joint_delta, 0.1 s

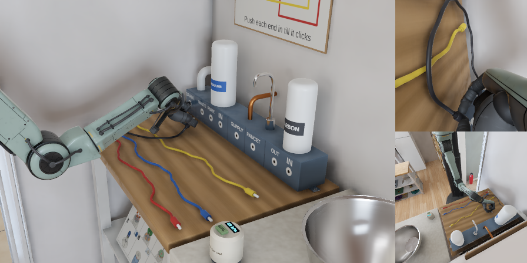R joints -29 26 87 38 -70 -103, 638 439 886, 65 32 -69, -44 90 0, 0, tips 16 42 128, 26 68 131, 8 54 76, -14 52 67. Torso joints 594. Base. Camera 568 -889 1465, 6 91 -41, 100 -7 0

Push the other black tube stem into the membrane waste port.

R524471505569527421499t505516492i502484489m500500500r500500500 B500500500
